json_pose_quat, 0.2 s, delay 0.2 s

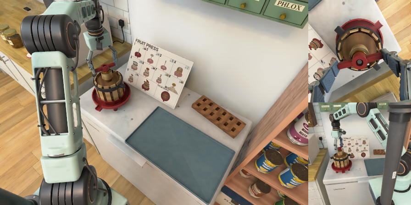R 515 329 238, 0 0 -100, -90 44 0, 104. Base. Camera 27 -236 815, 55 32 -77, 51 -86 1
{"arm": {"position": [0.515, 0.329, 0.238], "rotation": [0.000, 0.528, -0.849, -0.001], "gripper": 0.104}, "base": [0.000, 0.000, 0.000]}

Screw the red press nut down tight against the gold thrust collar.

{"arm": {"rotation": [0.001, 0.535, -0.845, -0.001], "gripper": 0.121}}
